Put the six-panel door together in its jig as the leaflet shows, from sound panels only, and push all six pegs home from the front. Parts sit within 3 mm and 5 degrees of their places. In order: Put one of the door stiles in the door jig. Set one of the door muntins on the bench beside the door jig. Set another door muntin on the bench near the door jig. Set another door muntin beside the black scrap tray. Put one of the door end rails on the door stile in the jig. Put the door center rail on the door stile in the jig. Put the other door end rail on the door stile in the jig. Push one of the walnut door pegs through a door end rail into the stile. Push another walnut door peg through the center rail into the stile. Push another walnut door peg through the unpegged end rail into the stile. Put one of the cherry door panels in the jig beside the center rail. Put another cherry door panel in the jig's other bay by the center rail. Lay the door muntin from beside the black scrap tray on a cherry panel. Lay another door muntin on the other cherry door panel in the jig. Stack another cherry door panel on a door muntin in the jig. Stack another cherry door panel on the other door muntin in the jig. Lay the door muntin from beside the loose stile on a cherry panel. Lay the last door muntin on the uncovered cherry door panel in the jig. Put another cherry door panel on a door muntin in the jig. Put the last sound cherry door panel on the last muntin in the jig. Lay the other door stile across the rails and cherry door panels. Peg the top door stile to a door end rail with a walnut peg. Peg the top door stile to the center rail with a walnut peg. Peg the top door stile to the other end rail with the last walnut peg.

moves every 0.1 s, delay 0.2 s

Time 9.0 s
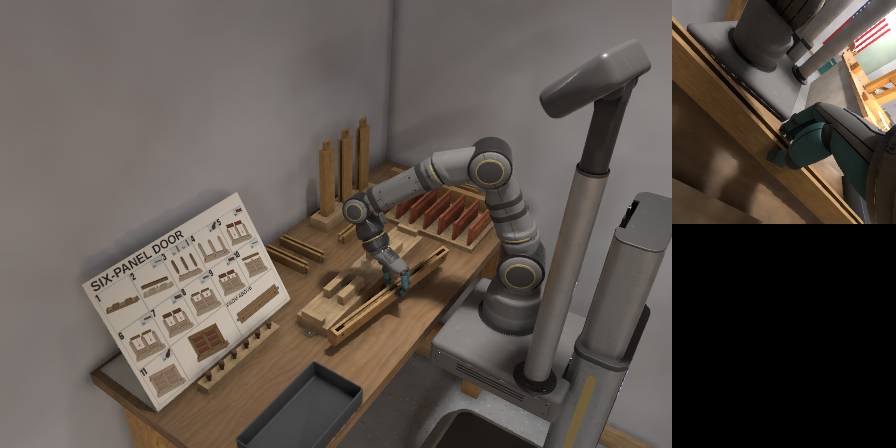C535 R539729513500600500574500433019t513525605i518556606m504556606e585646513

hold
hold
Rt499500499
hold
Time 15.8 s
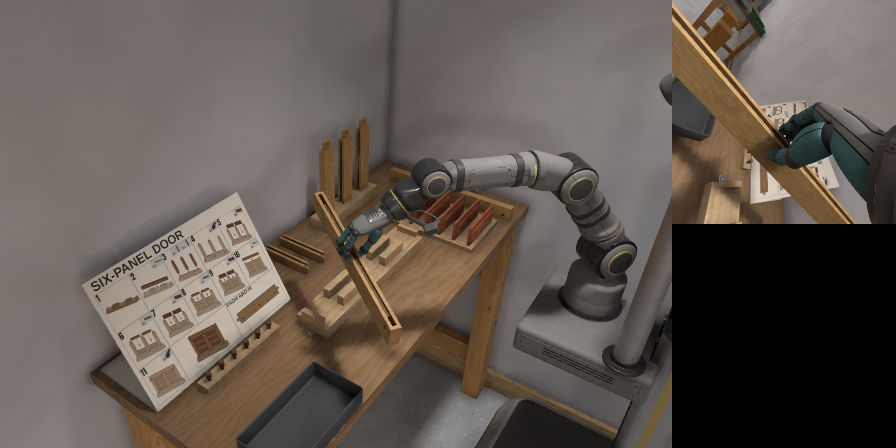C535 R512679480467594506413472459016t513526605i518555606m503554607e626652508

hold
R499505508499503501500
R497512516499507501500
R495522527498512502500
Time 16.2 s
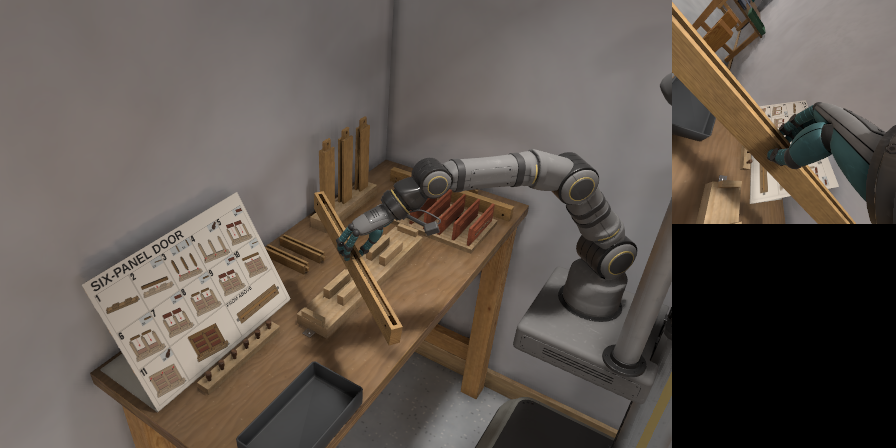C535 R513679480467594506413472459016t513526605i518555606m503554607e626652508

R493530534497517502500
R491535539497520503500
R490539540497522503500
R492539540497524503500
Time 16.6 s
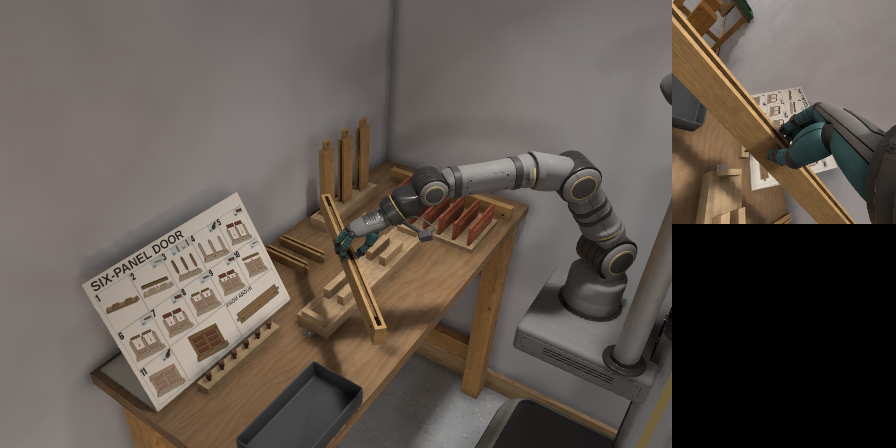C535 R511686488466594508409469472016t513526605i518555606m503554607e627651508

R495538540496524503500
R501534541496524504500
R507531542496524504500
R513526544497525504500
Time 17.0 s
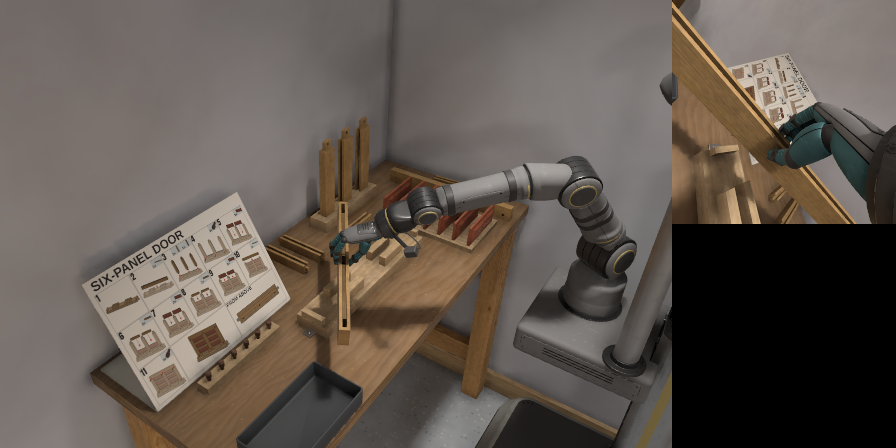C535 R508699500466593513406466496016t513526605i518555606m503554607e627652504

R517522546497525504500
R519518548497525504500t498501499
R521516549497525504500
R522516551496524503500t498503498
